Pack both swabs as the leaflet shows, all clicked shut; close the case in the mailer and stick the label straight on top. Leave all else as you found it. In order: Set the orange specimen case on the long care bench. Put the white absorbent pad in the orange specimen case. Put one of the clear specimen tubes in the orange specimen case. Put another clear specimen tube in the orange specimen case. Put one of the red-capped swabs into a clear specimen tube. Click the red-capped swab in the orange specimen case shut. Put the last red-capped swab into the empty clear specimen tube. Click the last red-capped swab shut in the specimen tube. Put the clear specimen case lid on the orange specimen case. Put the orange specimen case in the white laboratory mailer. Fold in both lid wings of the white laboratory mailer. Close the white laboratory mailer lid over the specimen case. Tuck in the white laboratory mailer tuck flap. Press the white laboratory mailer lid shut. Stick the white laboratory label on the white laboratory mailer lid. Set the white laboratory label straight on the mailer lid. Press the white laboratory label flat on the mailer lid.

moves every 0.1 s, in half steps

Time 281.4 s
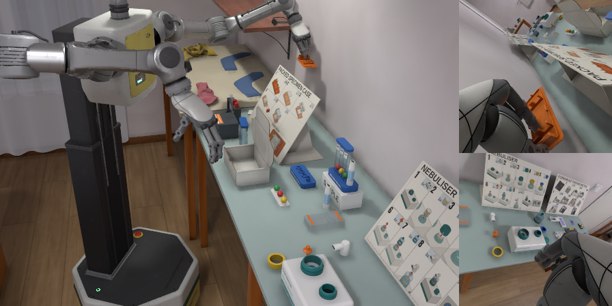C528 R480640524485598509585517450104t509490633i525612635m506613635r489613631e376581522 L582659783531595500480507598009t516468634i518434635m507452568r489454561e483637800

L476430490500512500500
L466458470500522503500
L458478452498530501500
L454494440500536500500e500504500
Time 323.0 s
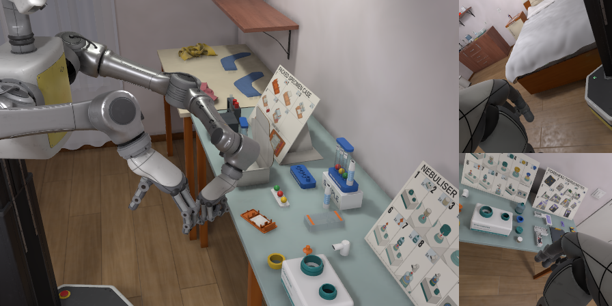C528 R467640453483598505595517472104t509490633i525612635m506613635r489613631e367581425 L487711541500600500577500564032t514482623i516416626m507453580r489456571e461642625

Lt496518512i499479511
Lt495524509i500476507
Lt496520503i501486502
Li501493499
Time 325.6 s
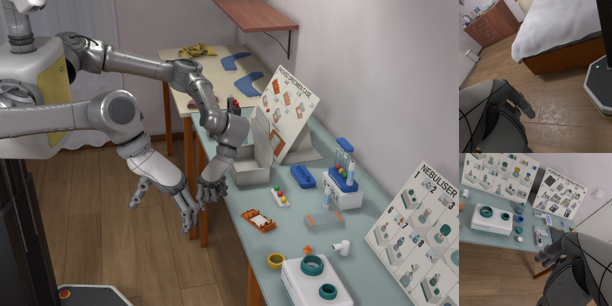C528 R467640453483598505595517472104t509490633i525612635m506613635r489613631e367581425 L488705559508599506563490577053t511498634i516404635m507453580r489456571e461637648

L504464608509468486500t501490500i500510500
L504464608509466486500t501490500i500511500
L504466608509466486500t501491500i500511500
L507466609509466486500t501491500i500511500
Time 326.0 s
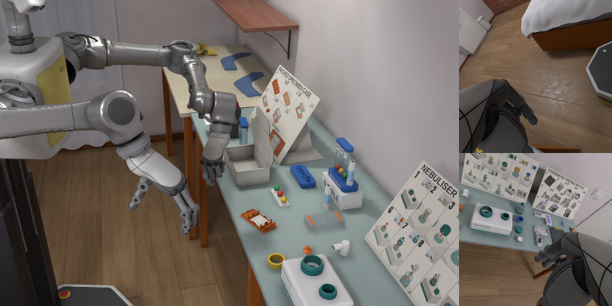C528 R467640452483598505595517472104t509490633i525612635m506613635r489613631e366581425 L489697584517597517537477590033t513485634i516419635m507453580r489456571e456629672

L505466610509466486500t501491500i500511500
L506466607509466486500t501492500i500505500
L504466605509466486500t501492500i500504500
L506466607509466486500t501492500i500502500e451466572
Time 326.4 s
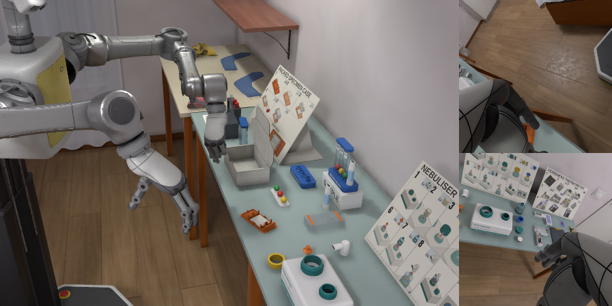C528 R467640452483598505595517472104t509490633i525612635m506613635r489613631e367581425 L491690607521594528511469594019t514475634i516427635m507453580r489456571e446622690

L506468607511468485500t500498499i501506499m500500499e451464565
L506468607511468485500t500499500i500501500m500500501e447464563
L506466607509466486500t501498500m500500501
L507466609509466486500t500496500i500502500m499500500
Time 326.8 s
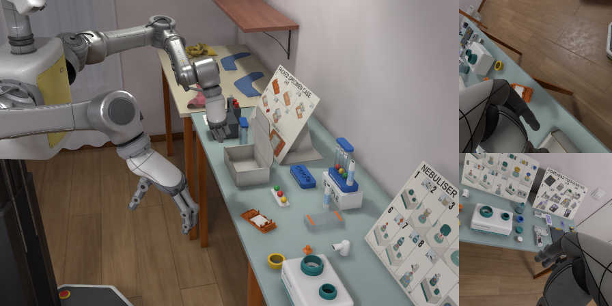C528 R467640453483598505595517472104t509490633i525612635m506613635r489613631e367582425 L492683630523589540485463592015t515472634i517428635m507453580r489456571e434615704

L508466607511466485500t500499500i499500500m500499500
L507468606511466485500t500499500
L507470606511466485500
L508476607511466485500i500499500
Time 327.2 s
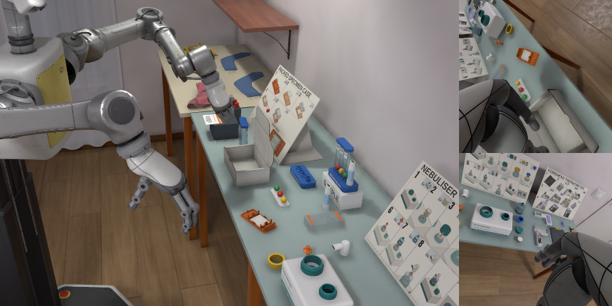C528 R467640453483598505595517472104t509490633i525612635m506613635r489613631e367582425 L494676652521583552459460582014t515470634i516429635m507453580r489456571e422609714

L507488609510466483500
L507502609510466483500
L508512610511466485500
L510520609511466485500e469504515
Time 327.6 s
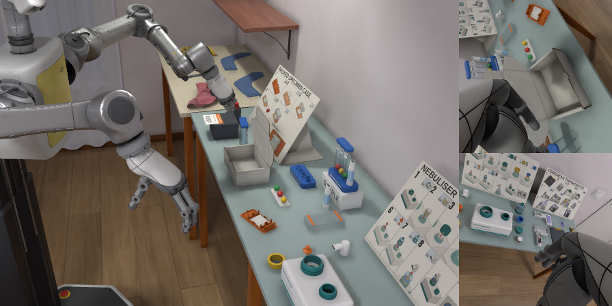C528 R467640453483598505595517472104t509490633i525612635m506613635r489613631e367582425 L495677676516577562436460566014t515470634i516428635m507452580r489456571e411608720

L510522609511464485500m500501500e470504517
L510524609510464483500e475506513
L508524610510466483500
L507524609511466485500
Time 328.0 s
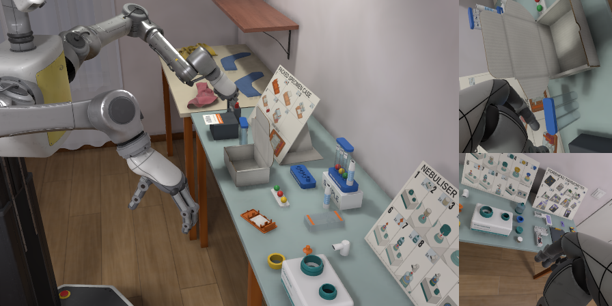C528 R467640453483598505595517472104t509490633i525612635m506613635r489613631e367580425 L497682699507571570418465544014t515470634i516428635m507453580r489456571e405608723

L510524609511466485500
L512524609512466482500
L511524608512466482500
L510522609511466485500
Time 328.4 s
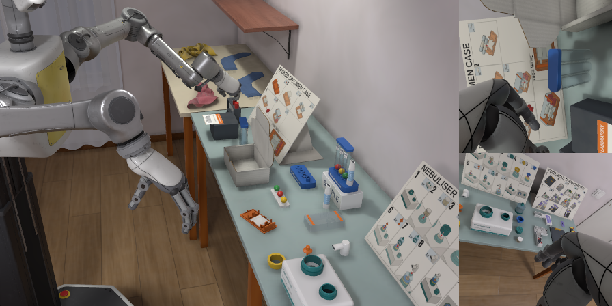C528 R467640453483598505595517472104t509490633i525612635m506613635r489613631e367580425 L499686722496566575406473519014t515470634i516428635m507453580r489456571e402613724

L510522609511466485500
L510522609510466483500e511526495
L511524608510466483500
L511522608511466485500
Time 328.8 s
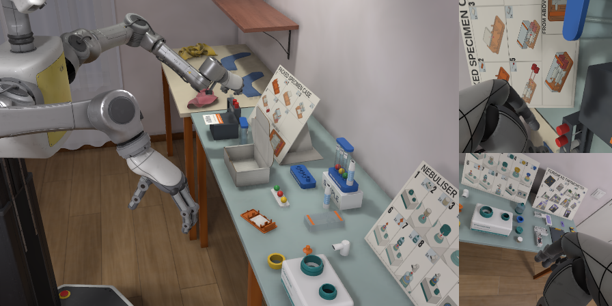C528 R467640453483598505595517472104t509490633i525612635m506613635r489613631e367581425 L500691746483562577402483493014t515470634i516428635m507453580r489456571e404618723

L510522609511466485500
L510522609512466482500
L512522605512468482500
L510520596509470486500
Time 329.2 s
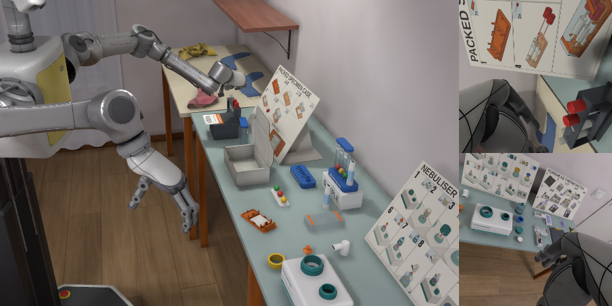C528 R467640453483598505595517472104t509490633i525612635m506613635r489613631e367581425 L502695768471559576405495468014t515470634i516428635m507453580r489456571e410628719

L507516571507478490500e539538472
L504510546507486493500
L501502522
hold
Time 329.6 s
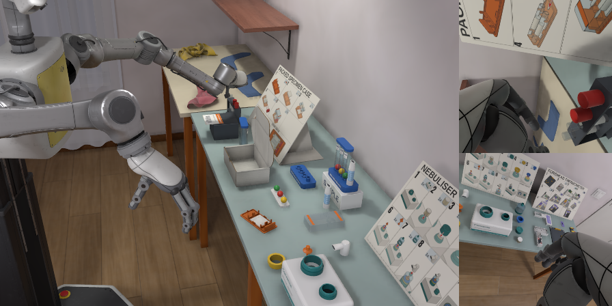C528 R467640453483598505595517472104t509490633i525612635m506613635r489613631e367581425 L502697777466557575409500459014t515470634i516428635m507453580r489456571e415633715

hold
hold
hold
hold
L500498497
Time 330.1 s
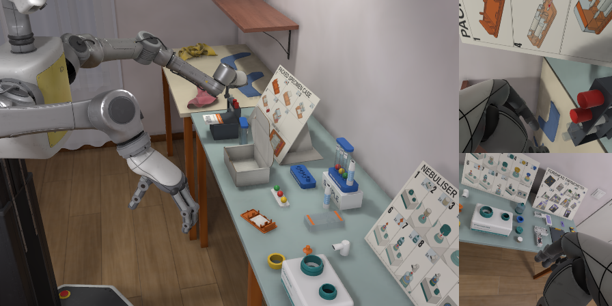C528 R467640453483598505595517472104t509490633i525612635m506613635r489613631e367581425 L503698777467557575409500459014t515470634i516428635m507453580r489456571e415633715

L501498494
hold
hold
hold
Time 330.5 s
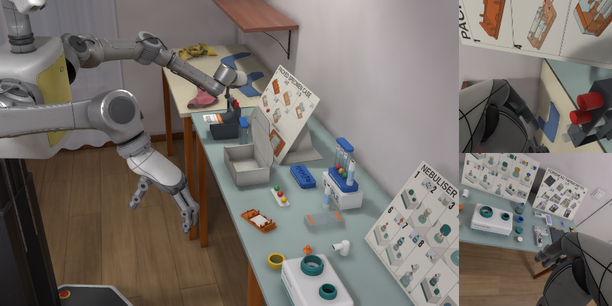C528 R467640453483598505595517472104t509490633i525612635m506613635r489613631e367581425 L503698777467557575409500459014t515470634i516428635m507453580r489456571e415634715

L498506501
L498514501
L501528502
L501538502
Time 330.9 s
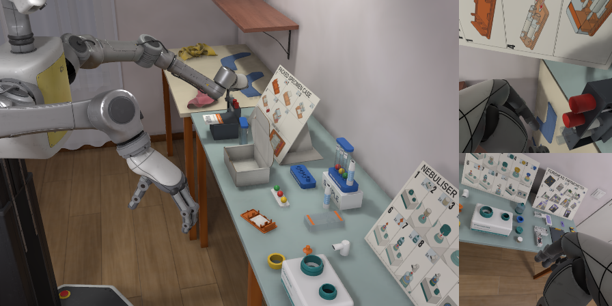C528 R467640453483598505595517472104t509490633i525612635m506613635r489613631e367581425 L503702777466557575409500459014t515470634i516428635m507453580r489456571e417636714

L501542502
L501540502
L500532500
L497526500
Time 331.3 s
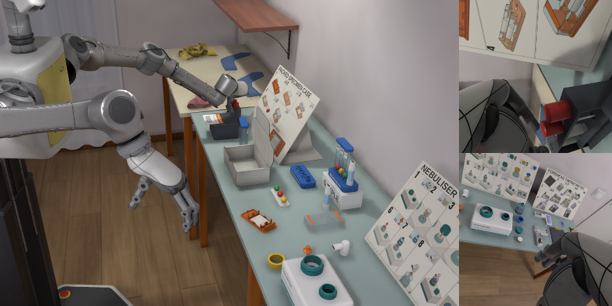C528 R467640453483598505595517472104t509490633i525612635m506613635r489613631e367581425 L504710778466557575409500459014t515470634i516428635m507453580r489456571e419643710

L497516500
L497510500
hold
hold
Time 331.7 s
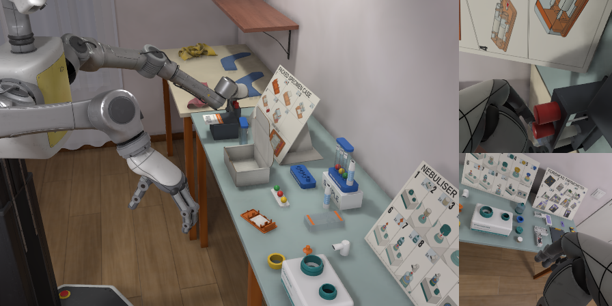C528 R467640453483598505595517472104t509490633i525612635m506613635r489613631e367581425 L504712778467557575409500459014t515470634i516428635m507453580r489456571e420645709

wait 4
L497496500
hold
hold
hold
Lt500497500i500503500
Lt501495500i500505500
hold
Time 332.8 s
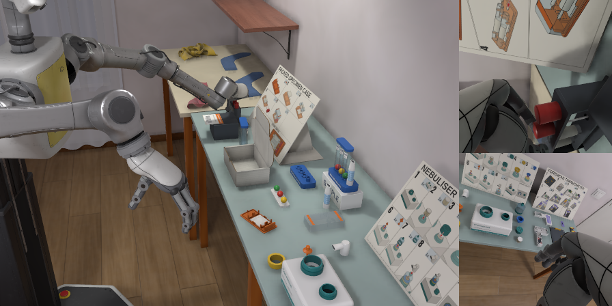C528 R467640453483598505595517472104t509490633i525612635m506613635r489613631e367581425 L504712778467557575409500459009t516467634i516431636m507453580r489456571e420645709

Lt501496500i501505500
Lt501496500i501505500
Li501505500
Lt500501500i500505500
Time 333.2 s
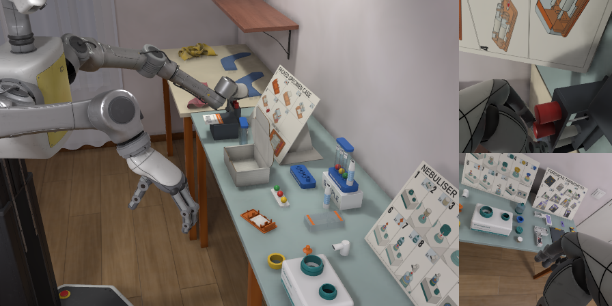C528 R467640453483598505595517472104t509490633i525612635m506613635r489613631e367581425 L504712778467557575409500459004t516464635i517436636m507453580r489456571e420645709

Lt500497499i500503499
Lt501489497i501510496m500500498r500500498
Lt502480494i503516494m500500496r500500497
Lt502479493i503518493r500500497
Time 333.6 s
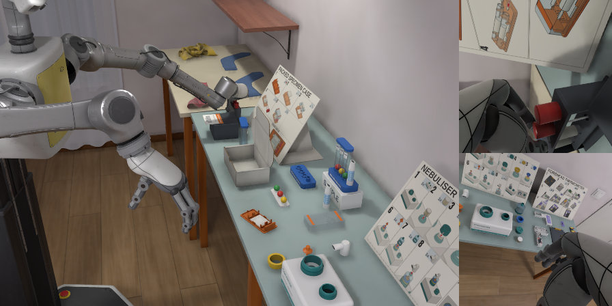C528 R467640453483598505595517472104t509490633i525612635m506613635r489613631e367581425 L504712778467557575409500459001t516463634i517438635m507453577r489456569e420645709

Lt502480493i503518493m500500496r500500497
Lt502480493i503519492m500500497r500500497
Lt502481493m500500497r500500497
Lt502481493m500500497r500499497
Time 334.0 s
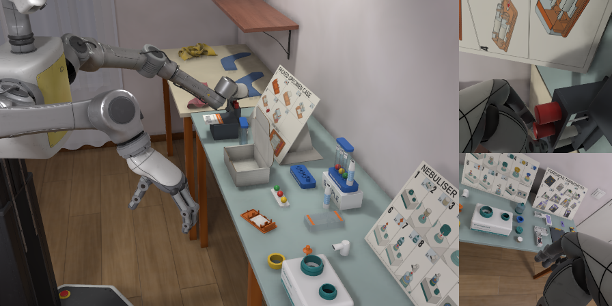C528 R467640453483598505595517472104t509490633i525612635m506613635r489613631e367581425 L504712778467557575409500459000t516462634i517439635m507453574r489456565e420645709

L497494500t501480493m500500497r500499497
L497488500t501481493m500500497r500499497
L497478500t501481493m500500497r500499497
L497464500t501481493m500500497
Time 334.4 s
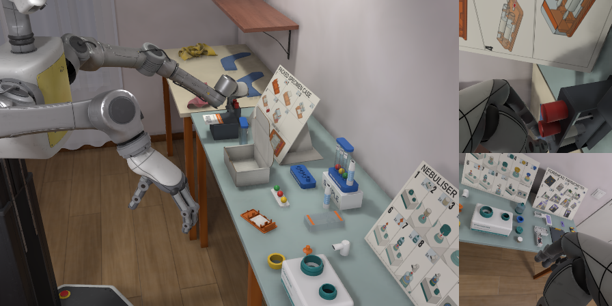C528 R467640453483598505595517472104t509490633i525612635m506613635r489613631e367581425 L504709778467557575409500460000t516462634i517439635m507453570r489455561e419643710

L497448500t501481493m500499498r500499499
L496434498499498498500t501481493m500499498r500499499e494456519
L497424500t501481493e491450519
L497420500t501481493e490452517
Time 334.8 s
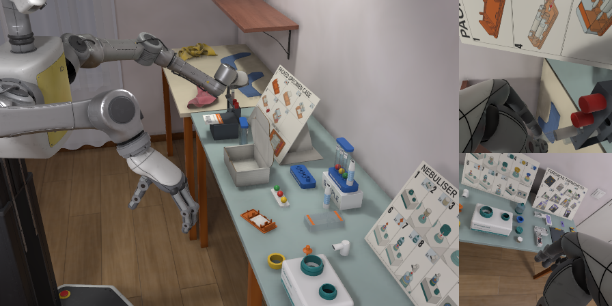C528 R467640453483598505595517472104t509490633i525612635m506613635r489613631e367581425 L504696778467558575409501459001t516462634i517439635m507452568r489454560e416634714

L496420498t501481493e492454516
L495422494t501481493
L495428479496500498500t501481493
L493438456491498494500t501481493
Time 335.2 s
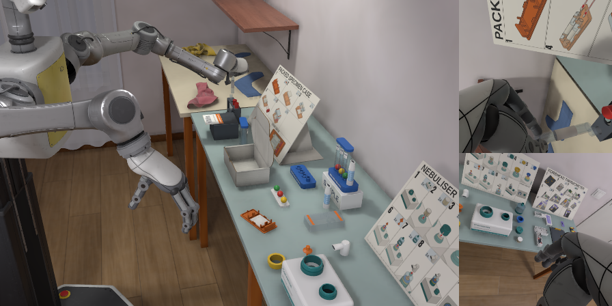C528 R467640453483598505595517472104t509490633i525612635m506613635r489613631e367581425 L503681775468559574409501459001t516462634i517439635m507452568r489454560e413624718

L487448431485498493500t501481493
L486458409480496490500t501481493
L484464398479496488500t501481493
Re504502499 L483468394477496489500t501481493e486468508
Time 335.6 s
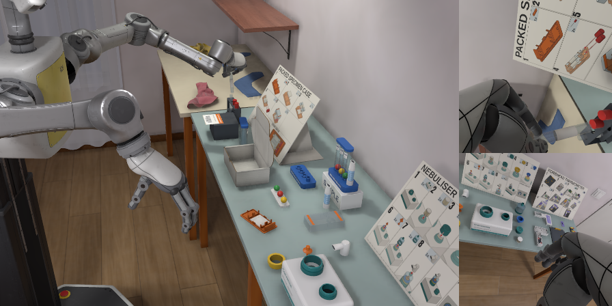C528 R467640453483598505595517472104t509490633i525612635m506613635r489613631e367581425 L501673756472571565409503458001t517462634i517439635m507452568r489454560e406617722

L483468394477496489500t501481493
L484468393476494488500t501481493
L483470394476496488500t501481493
L481470395477496489500t501481493
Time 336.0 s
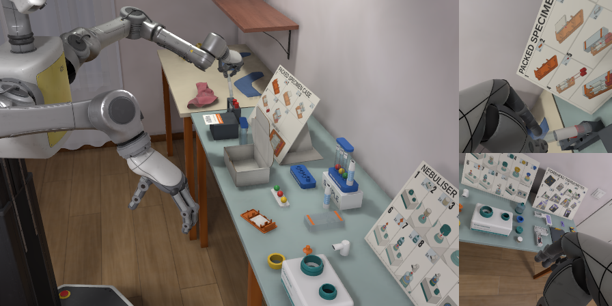C528 R467640453483598505595517472104t509490633i525612635m506613635r489613631e367581425 L498667733478582553411505455001t517462634i517439635m507452568r489454560e403611723

L483470394476496490500t501481493
L483470394475496489500t501481493e503486498
L483468394476496488500t501481493e506484495
Re504502499 L483468394477496489500t501481493e511492495
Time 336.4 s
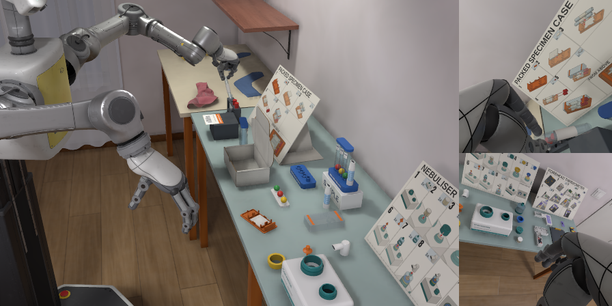C528 R467640453483598505595517472104t509490633i525612635m506613635r489613631e367582425 L495661711485591538412506453001t517462634i517439635m507452568r489454560e402608723

L483470394477496489500t501481493
L484470396476496488500t500481493
L485478397476496488500t500481493
L490484397477496489500t500481493
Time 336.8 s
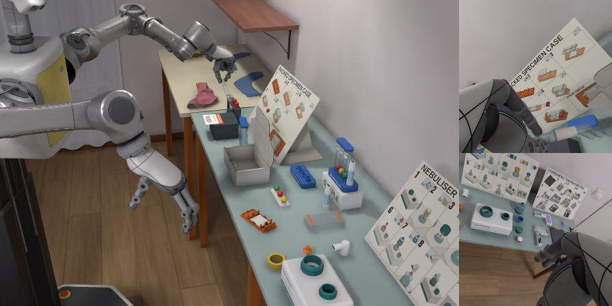C528 R467640453483598505595517472104t509490633i525612635m506613635r489613631e367581425 L493656691493596525414506450001t517462634i517439635m507452568r489454560e405608722

L496504399479496491500t500481493
L507524404479496491500t500481493e548538478
L515544408479498491500t500481493e548548475
L520554412480498490500t500481493e547554473
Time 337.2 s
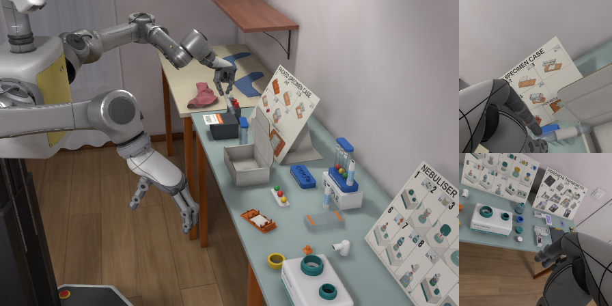C528 R467640453483598505595517472104t509490633i525612635m506613635r489613631e367581425 L496662668500600509415505447001t517462634i517439635m507452568r489454560e414615719

L521558413480498490500t500481493e547564469
L521558413480498490500t500481493
L521558413482498488500t500481493
L520562412482498488500t500481493
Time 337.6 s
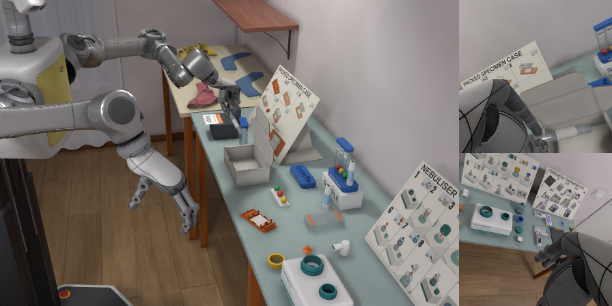C528 R467640453483598505595517472104t509490633i525612635m506613635r489613631e367581425 L501675649508600496417504445001t517462634i517439635m507452568r489454560e423629711

L521560413481498487500t500481493
L521560413481498487500t500481493e533568449
L521558413482498488500t500481493e528566450
L521558413480498490500t500481493e526568444
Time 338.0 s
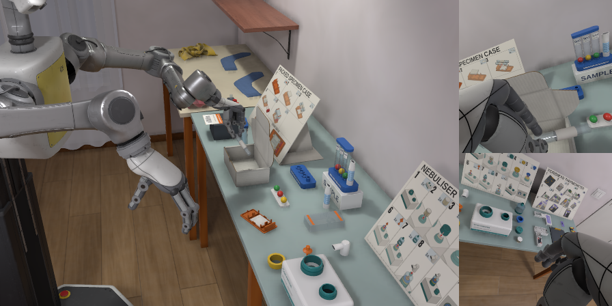C528 R467640453483598505595517472104t509490633i525612635m506613635r489613631e367581425 L507687630515597484418503443001t517462634i517439635m507452568r489454560e430643701

L521560413480496490500t500481493e521570443
L521560413481498487500t500481493e517568438
L521560413481498487500t500481493e513566439
L520560414481498487500t500481493e510564436
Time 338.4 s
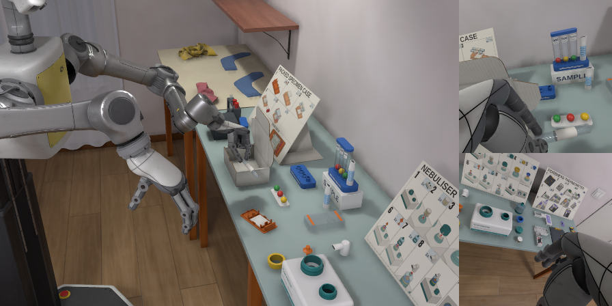C528 R467640452483598505595517472104t509490633i525612635m506613635r489613631e367581425 L513700611523593471419502441001t517462634i517439635m507452568r489454560e434657689

L521558416482496488500t500481493e506562434
L521560416482498488500t500481493e503560429
L522560418481498487500t500481493e500556428
L520556422482498488500t500481493e499552430
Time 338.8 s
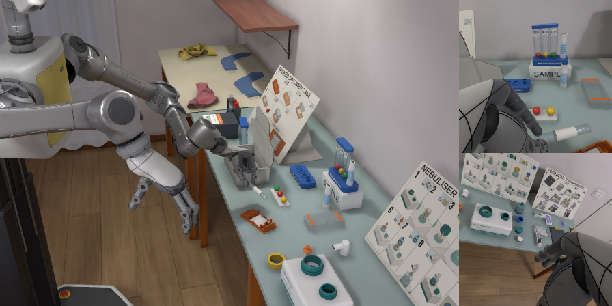C528 R467640452483598505595517472104t509490633i525612635m506613635r489613631e367581425 L517711594530587461420501440001t517462634i517439635m507452568r489454560e436669675

L516546437486498491500t500481493e497542441
L512532455489498491500t500481493e497528455
L507518475t500481493
L501508492t499481493
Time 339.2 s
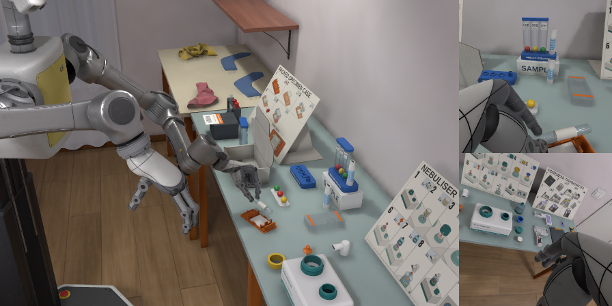C528 R467640452483598505595517472104t509490633i525612635m506613635r489613631e367581425 L521719583535582455421500439001t517462634i517439635m507452568r489454560e435675665

L500500503499500498500t499481493
Lt499481493
Lt499481493
L498498501t499481493
Lt499481493
L498500504t499481493
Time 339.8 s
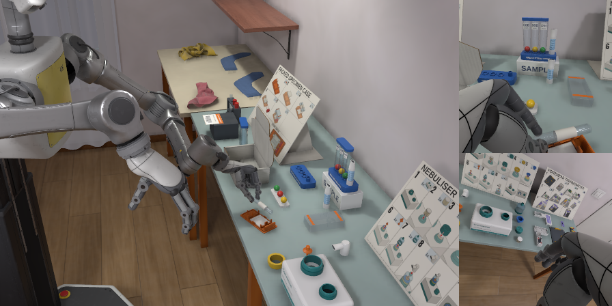C528 R467640452483598505595517472104t509490633i525612635m506613635r489613631e367581425 L521719583535582455421500439001t517462634i517439635m507452568r489454560e435676665

Lt499481493
Lt499481493
Lt499481493
Lt499481493
Lt499481493
L498504501499498498500t499481493
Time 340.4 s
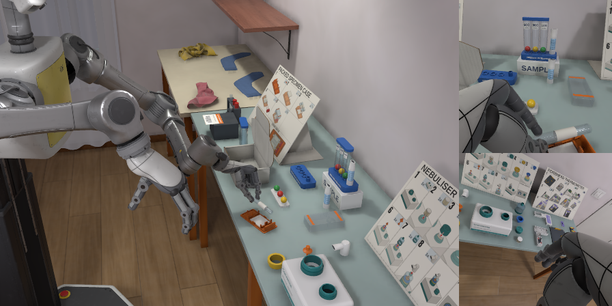C528 R467640452483598505595517472104t509490633i525612635m506613635r489613631e367581425 L521719583535582455421500439001t517462634i517439635m507452568r489454560e435676665

L497512502t499481493
L495522504496496498500t499481493
L495528504496496498500t499481493
L497530502496496498500t499481493
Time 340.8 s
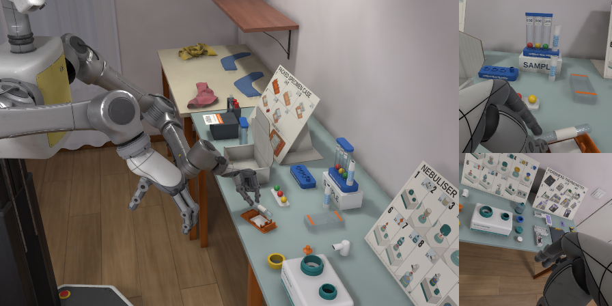C528 R467640452483598505595517472104t509490633i525612635m506613635r489613631e367581425 L520723584537581454422500437001t517462634i517439635m507452568r489454560e433679664

L497526502t499481493
L497524502t499481493e498506494
L498518501t499481493
L500510500t499481493
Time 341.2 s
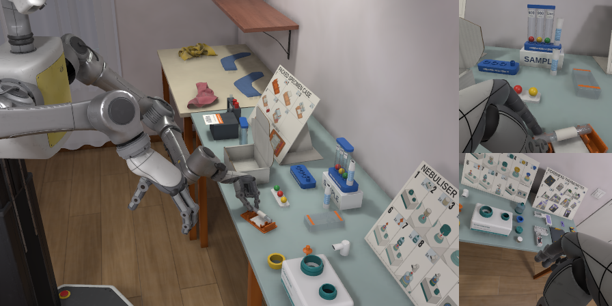C528 R467640452483598505595517472104t509490633i525612635m506613635r489613631e367581425 L520728584538580454423500436001t517462634i517439635m507452568r489454560e431680663

L499504498t499481493
L498502501t499481493
Lt499481493
Lt499481493
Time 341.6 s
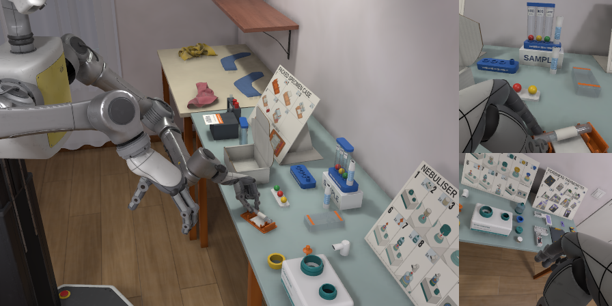C528 R467640452483598505595517472104t509490633i525612635m506613635r489613631e367581425 L520729583538580454423500436001t517462634i517439635m507452568r489454560e431681662

Lt499481493
Lt499486495i503515494
Lt500495499i501505499
Lt500501500i500499500
hold
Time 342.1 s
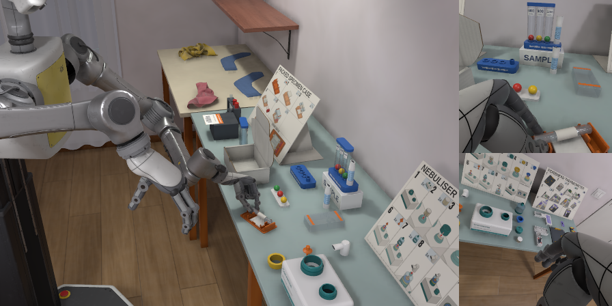C528 R467640452483598505595517472104t509490633i525612635m506613635r489613631e367581425 L520729583538580454423500436003t516463634i517437636m507452568r489454560e431681662

hold
Lt500500499i500499500
Lt500502500i500497500
Lt499504500i499496500
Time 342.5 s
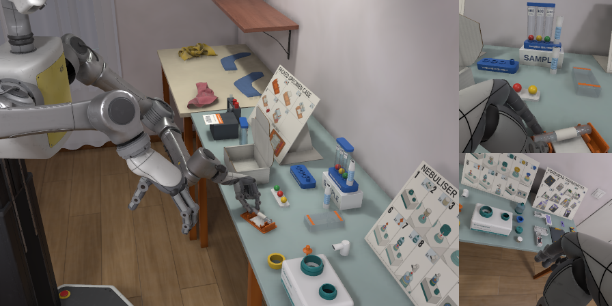C528 R467640452483598505595517472104t509490633i525612635m506613635r489613631e367581425 L520729583538580454423500436005t516465634i517435636m507452568r489454560e431681662

hold
Lt500502500i499497500m500501505r500502505
hold
Lm499501509r500501507
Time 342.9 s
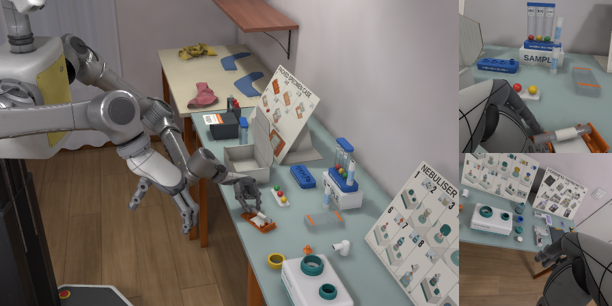C528 R467640452483598505595517472104t509490633i525612635m506613635r489613631e367581425 L520729583538580454423500436010t516468634i516431636m507453571r489455564e431681662

Lr500501506
Lm499499504r500501506
Lm500500502
Lm500500502
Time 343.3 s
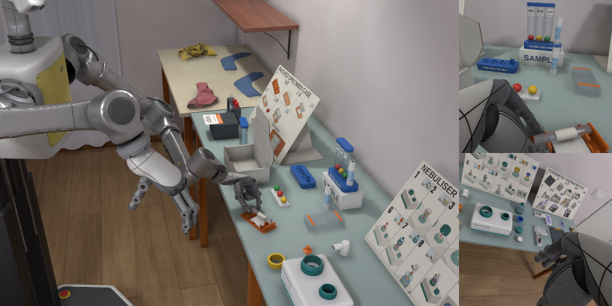C528 R467640452483598505595517472104t509490633i525612635m506613635r489613631e367581425 L520729583538580454423500436010t516468634i516431636m507454578r489457571e431681662

Lm500500502
Lm500500502
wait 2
L495496506t500503500i500498500
L491492511
L487480517i500498500
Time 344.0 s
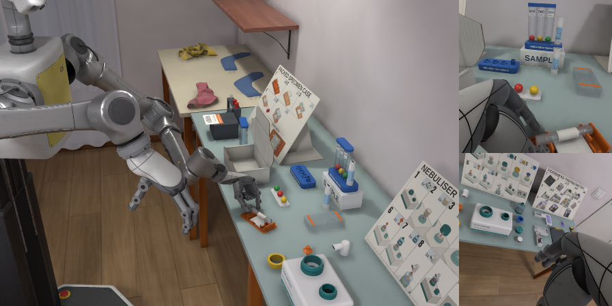C528 R467640452483598505595517472104t509490633i525612635m506613635r489613631e367581425 L520729584538580454423500436012t515470634i516429636m507453580r489457571e431681664

L484466522
L482454537503502500500
L480448551510504503500e505468551
L478450572515504507500e505454565
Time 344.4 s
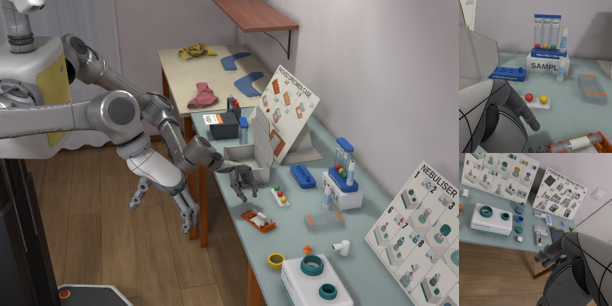C528 R467640452483598505595517472104t509490633i525612635m506613635r489613631e367581425 L516721591537582456422501437014t515471634i517429636m507453580r489457571e430677672

L477454588519506509500e499448574
L477456598521508509500e495444578
L476456604523508508500e490438579
L474458605523506508500e488436575
